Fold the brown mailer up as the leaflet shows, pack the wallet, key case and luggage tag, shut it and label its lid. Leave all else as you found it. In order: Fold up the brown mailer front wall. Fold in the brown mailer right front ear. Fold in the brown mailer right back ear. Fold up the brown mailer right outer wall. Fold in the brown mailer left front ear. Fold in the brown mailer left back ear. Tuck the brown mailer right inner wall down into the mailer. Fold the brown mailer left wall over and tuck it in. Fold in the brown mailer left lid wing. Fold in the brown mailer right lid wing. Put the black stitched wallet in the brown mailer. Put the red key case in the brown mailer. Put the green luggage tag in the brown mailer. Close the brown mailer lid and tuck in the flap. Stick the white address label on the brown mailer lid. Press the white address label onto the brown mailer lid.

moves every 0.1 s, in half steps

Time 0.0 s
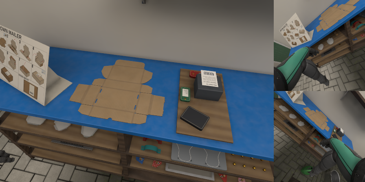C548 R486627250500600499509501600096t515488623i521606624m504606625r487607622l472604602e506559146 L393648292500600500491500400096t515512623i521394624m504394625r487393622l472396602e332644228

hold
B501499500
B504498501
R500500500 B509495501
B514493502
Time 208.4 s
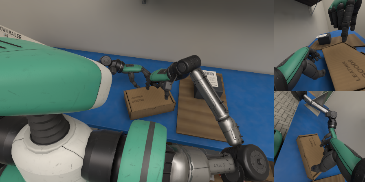C548 R523643380507600500419506558050t515503625i515593626m506544574r490540567l479539559e575629301 L506662410544587477412536468040t515481624i521425625m504426625r487425622l472423609e401649364

R575504571490484465500t500511500i500489500 L457430465521496517500t500496500i500504500m500505500r500505500l500505500
R575504571490484465500t500514500i500488500 L451438446524496518500t500496500i500504500m500505500r500505500l500505500
R575506571491484467500t500512500i500489500 L448458431524496518500t500496500i500504500m500505500r500505500l500505500
R576508573491484467500t500510500i500488500 L450476424522496519500t500496500i500504500m500505500r500505500l500505500
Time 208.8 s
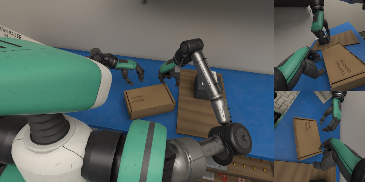C548 R537644392527596495417526549030t515516625i515580626m506544574r490540566l479539559e571627318 L498651403536593490410532471031t515477624i521430625m504431625r487431622l472429609e390647366

R577508572491484467500t500499500i500497500 L450486420522496519500t500495500i500504500m500505500r500505500l500505500
R577506572491484467500t500498500i500499500 L449486418521496517500t500495500i500504500m500505500r500505500l500505500
R577508570490484465500t501503500i500496500 L463490438515498513500t500495500i501504500m500505500r500505500l500505500
R577508570490484465500t500505499i500495499r500500499 L481496469t500495500i501505500m500505500r500505500l500505500
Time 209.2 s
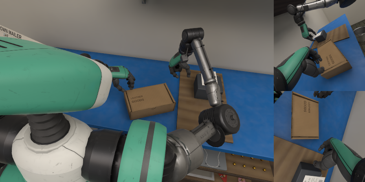C548 R553645407548587493420547538025t515519625i515574626m506543574r490540566l479539559e564621331 L487648387525597506408526472020t515471624i521435625m504438625r487438622l472435609e380646363

R577510572491482467500t500501500i500499500 Lt500495500i500505500m500505500r500505500l500505500
R577510572491482467500t500501500i500498500 Lt500495500i500505500m500505500r500505500l500505500
R570510567492484468500t500506499i500493499m500500499r500500499l500500499 Lt500495500i500505500m500505500r500505500l500505500
R562508557494486472500t500502500i500498500m500500501r500500501l500500501 Lt500495500i500505500m500505500r500505500l500505500
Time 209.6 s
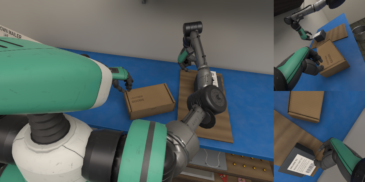C548 R570647422569572494431568523017t515524624i515569625m506543574r490540566l479539559e555613343 L486648386523597507407524472006t515464625i521442625m504445625r487445622l472443609e380646363

R548506542496488478500m500500501l500500501 Lt500495500i500505500m500505500r500504500l500504500
R534504531499492483500 Lt500495500i500505500r500503500
R519504518 Lt500498499i500501499m500501499
R508502507500498496500r500500499 Lt500491497i499505498m500503499
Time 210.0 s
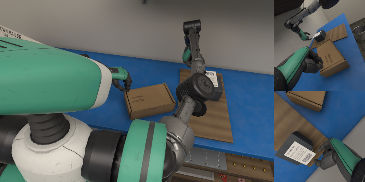C548 R578647429577564496438576518016t515524624i516569625m506543574r490540567l479539560e547608350 L486648386523597506407524472000t515459625i521447625m504449625r487449622l472447609e380646363

Lt501484494i499509497m501504498
Lt502479491i499512495m501506497
Lt501489496i500507498m500503499
Lt501499500i500502499m499500500
R500500500
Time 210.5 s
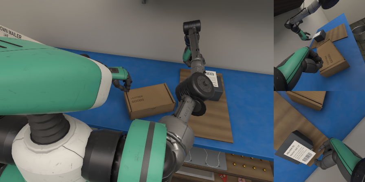C548 R578647429577563496438577517017t515524624i516569625m506543574r490540566l479539560e547608350 L486648386523597506407524472000t515457624i522447626m504450625r487449622l472447609e380646363

R500502500 Lt500499499
Lm501501500
hold
hold
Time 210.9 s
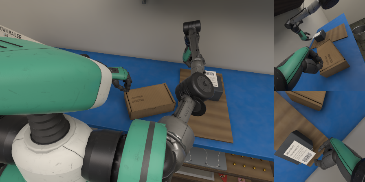C548 R578648429577563496438577518017t515524624i516569625m506543574r490540566l479539560e546608350 L486648386523597506407524472000t515458623i521447625m504451625r487449622l472447609e380646363

R495520503
R492540506
R502550504
R517540499
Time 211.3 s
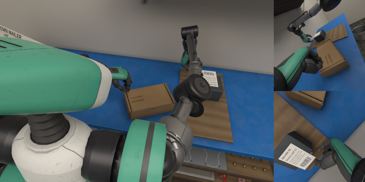C548 R578655430577563496438577517017t515524624i516569625m506543574r490540566l479539560e545610350 L486648386523597506407524472000t515458623i521447625m504451625r487449622l472447609e380646363

R536524492
R545508488
R535500490
hold
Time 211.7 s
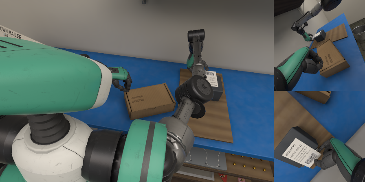C548 R585657429577563496438577518017t515524624i516569625m506543574r490540566l479539560e546611349 L486648386523597506407524472000t515458623i521447625m504451625r487449622l472447609e380646363

L500500500
hold
Rt500505500i499495500
hold
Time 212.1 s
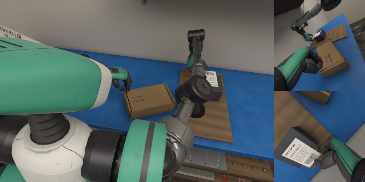C548 R585657429577563496438577518013t515527624i515567626m506543574r490540566l479539560e546611349 L486648386523597506407524472000t515458623i521447625m504451625r487449622l472447609e380646363

Rt500505500i500494500
Rt500504500i501494500
Rt500504500i501494500
Rt500504500i501494500
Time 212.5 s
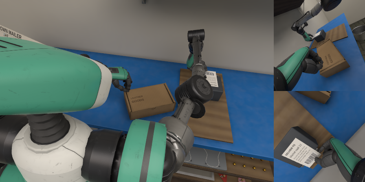C548 R585657429577563496438577518004t515532624i516560626m506543574r490540566l479539560e546611349 L486648386523597506407524472000t515458623i521447625m504451625r487449622l472447609e380646363

Rt500504500i500494500
Rt500505500i500494500
Rt500505500i501494500
Rt500505500i501495499
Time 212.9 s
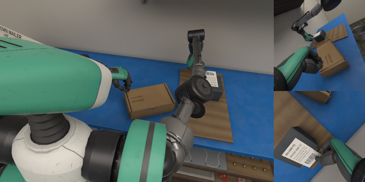C548 R585657429577563496438577518000t515536625i516554626m506543574r490540566l479539560e546611349 L486648386523597506407524472000t515458623i521447625m504451625r487449622l472447609e380646363

R499492498t500503499
R501478497t500507497i501492497m500500498r500501498l500500498
R500462496t501511496i502490496m500500497r500500497l501500497
R498450490m500500497r500500497
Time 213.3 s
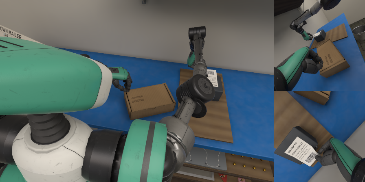C548 R585652428577563496438577517000t515539624i517550625m506543572r490540564l479539558e547610349 L487648386523597506407524472000t515458623i521447625m504451625r487449622l472447609e380646363

R494444483t501510497i501491497m500500497r500500497l501501497
R495442480m500500497r500500497
R503436472m500500497r500500497l500500498
R508426461t502510496i502490496m500500497r500500497l500500498e539480471
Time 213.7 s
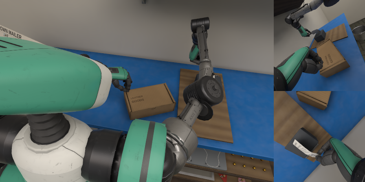C548 R585640424578563497438577518000t515539624i517549625m506544568r490540560l479540555e552608346 L486648386523597506407524472000t515458623i521447625m504451625r487449622l472447609e380646363

R510434460
R507462477m500500497r500501497l500501498
hold
R500500500t501511497m501500497l500501498
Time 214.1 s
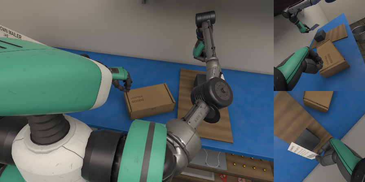C548 R586633420577563496438577518000t515538624i518549625m506544565r490541557l478541552e557605342 L486648386523597506407524472000t515458623i521447625m504451625r487449622l472447609e380646363

R500500500
R499498498500504500500m500501498r499501499l500501499
R491498495500516500500
R483498492498530501500
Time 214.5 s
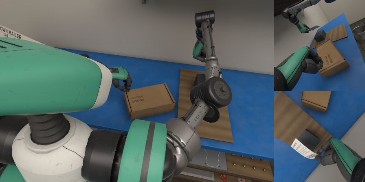C548 R586633419577563493439577520000t515539624i518549625m506544563r490542556l478542551e557605342 L486648386523597506407524472000t515458623i521447625m504451625r487449622l472447609e380646363

R476498491498540501500t502511496r500502499
R473498488498542501500
R471498485500542500500
R470498483498542501500
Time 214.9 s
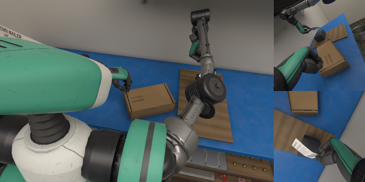C548 R579633416571563469448577537000t515539624i518549625m506545563r490543556l478542551e553604345 L486648386523597506407524472000t515458623i521447625m504451625r487449622l472447609e380646363

R467498482499542503500
R465498481499542503500
R464500479498540501500
R463500477498540501500e506494495
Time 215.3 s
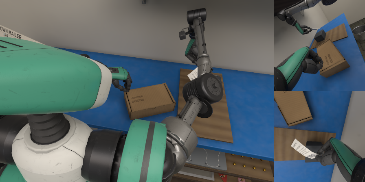C548 R572633411558564450459577550000t515539624i518549625m506545563r490543556l478542551e552605346 L486648386523597506407524472000t515458623i521447625m504451625r487449622l472447609e380646363

R462500476498542501500e516480488
R464498475501542502500e523474483
R461502474499542503500e519478484
R460502475499542503500e518482483
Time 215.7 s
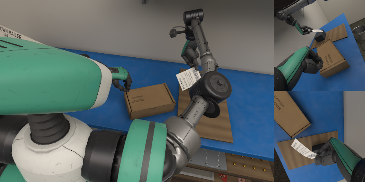C548 R564633405541564435474577559000t515539624i518549625m506545563r490543556l478542551e555601344 L486648386523597506407524472000t515458623i521447625m504451625r487449622l472447609e380646363

R459504473499544503500e518486483
R459504473501544502500e522492481
R459506473501542502500e521494479
R458510471499542503500e521500479
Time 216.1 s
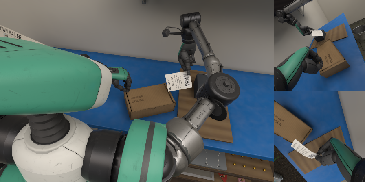C548 R554635399521564426492576564000t515539624i518549625m506545563r490543556l478542551e559600340 L486648386523597506407524472000t515458623i521447625m504451625r487449622l472447609e380646363

R459508473499542503500e520494477
R460510470499542503500e523490474
R461510472501542502500e525484469
R460512470501542502500e525484469
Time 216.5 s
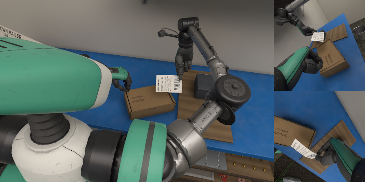C548 R545637393498564423509576564000t515539624i518549625m506545563r490543556l478542551e564597335 L486648386523597506407524472000t515458623i521447625m504451625r487449622l472447609e380646363

R462514471501542502500e523494469
R463514473502542504500e523504469
R463516473502542504500
R465516472499544503500t503510496
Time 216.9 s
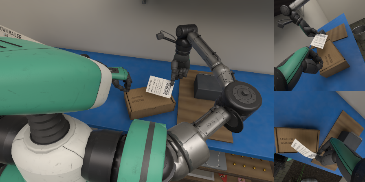C548 R537640388475565428526576559000t515539624i518549625m506545563r490543556l478542551e569598329 L486648386523597506407524472000t515458623i521447625m504451625r487449622l472447609e380646363

R468514473501544502500
R469514475501542502500
R471514476501540502500
R474512477501542502500
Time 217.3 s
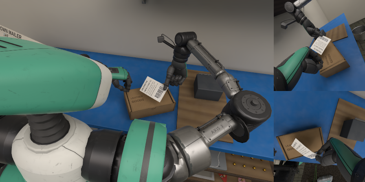C548 R530643383455565438541576550000t516539624i518549625m506545563r490543556l478542551e573600322 L486648386523597506407524472000t515458623i521447625m504451625r487449622l472447609e380646363

R477512478501542502500
R477510480501542502500
R484508485501542502500
R490506487501542502500
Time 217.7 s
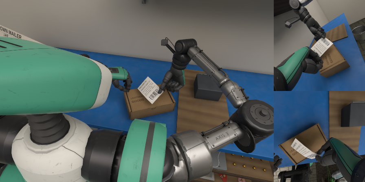C548 R525645380439565455553576536000t516539624i518549625m506545563r490543556l478542551e576601315 L486648386523597506407524472000t515458623i521447625m504451625r487449622l472447609e380646363

R496502491501542502500
R499500494501540502500
R503498497501540502500
R503500497503538501500
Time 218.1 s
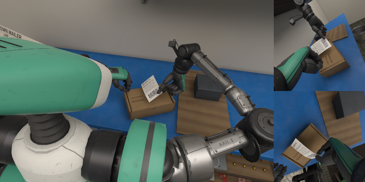C548 R525645380428564474561577521000t516539624i518549625m506545563r490543556l478542551e578602309 L486648386523597506407524472000t515458623i521447625m504451625r487449622l472447609e380646363

R503500497502526499500
R501500497
hold
hold
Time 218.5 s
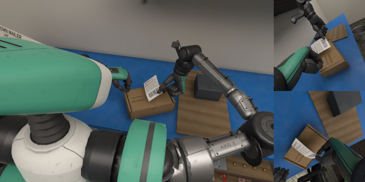C548 R525645380426565481563576516000t516539624i518549625m506545563r490543556l478542551e579602307 L486648386523597506407524472000t515458623i521447625m504451625r487449622l472447609e380646363

R497510495
R498520490500502500500 L506498504501500502500
R498528486 L539496522498502510500
R499528487 L576494540496504515500
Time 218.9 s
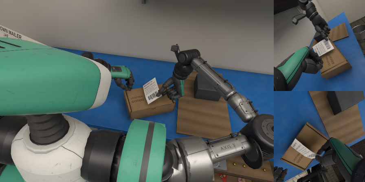C548 R524649378426565481563576516000t516539624i518549625m506545563r490543556l478542551e580603305 L491647388519598505406520473000t515458623i521447625m504451625r487449622l472447609e383645365

R499526494 L601496548494506520500t501497500
R501522497 L608500543495506522500
R507518501 L610504533497508521500
R512516503 L603508523498506519500t500497499
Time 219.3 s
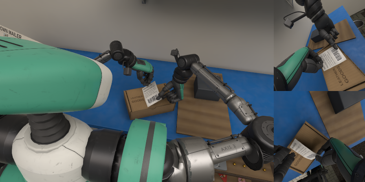C548 R525653377426565481563576515000t516539624i518549625m506545563r490543556l478542551e580604304 L509648396507600501403507477000t515457624i521447625m504450625r487449622l472447609e408635373

R515516504 L568508513499504512500
R513516505 L528504504
R511516506
R508512507 L498504501
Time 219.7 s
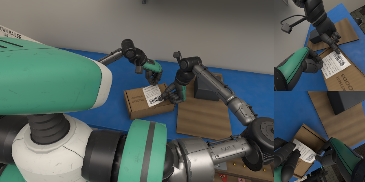C548 R528657379426565481563576515000t516539624i518549625m506545563r490543556l478542551e580605304 L517649397501600500402501478000t515457624i521447625m504450625r487449622l472447609e418631373

R506508504 L498530501
L501554502
R502500499500502500500 L500558500
L500542500
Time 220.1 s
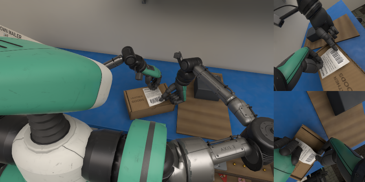C548 R529658379426565481563576515000t516539624i518549625m506545563r490543556l478542551e580605304 L518657397501600500402501478000t515457624i521447625m504450625r487449622l472447609e417635372

L498530501
L498526501
L498528501t501489496i499507498m500502499
Lt502482492i499511496m500504498
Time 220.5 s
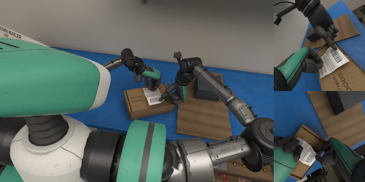C548 R528658379426565482563576515000t516539624i518549625m506545563r490543556l478542551e580605304 L518659397503600501402503478000t515457624i521448625m504451625r487449622l472447609e416636371

Lt503479491i499512495m500505498
Lm500504498
hold
hold
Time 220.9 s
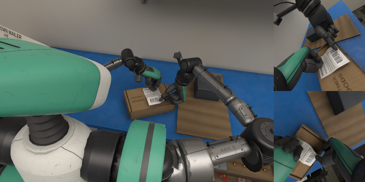C548 R528658379426565482563576515000t516539624i518549625m506545563r490543556l478542551e580605304 L518659397503600501402503478000t515455623i522449625m504452624r487449622l472447609e416636371

hold
R503500505
hold
hold
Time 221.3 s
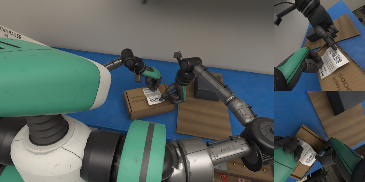C548 R528658379426565482563576515000t516539624i518549625m506545563r490543556l478542551e580605304 L518659397503600501402503478000t515455623i522449625m504452624r487449622l472447609e416636371

hold
L498502501
Rt502508498i501493497 L498482496
R502498504t501503499i500498499 L506474471
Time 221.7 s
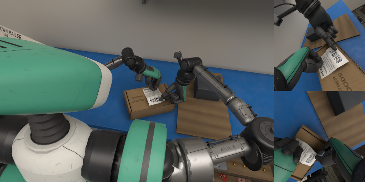C548 R529658380426565482563576515000t516539624i518549625m506545563r490543556l478542551e580605304 L518658397502600500402502478000t515454623i522448625m504451625r487449622l472447609e417635371

R496492502t500499500i500501500 L512476444
R494490501i500501500 L512498444
R494492501 L507520468
R495494503t500499500 L502542490e493514494
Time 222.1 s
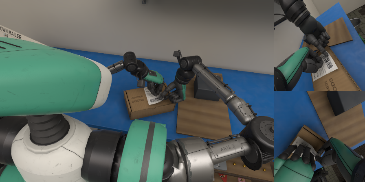C548 R528656380426565482563576515000t516537624i517551625m506545563r490543556l478542551e580605305 L520657388502600500402502478000t515453623i522448625m504451625r487449622l472447609e418637370

R495494504t500496500i499504500 L500548500
Rt500491500i499510499m500499505r500499502l500500502 L496536502t503486494i498510496m501504498
Rt499493500i498510498m500499507r500498506l500499504 L496534502t501495497i499504499m500501500
R511502495t499498500i498509498m500500505r500498504l501497504 Lt502488494i498507497m500503499
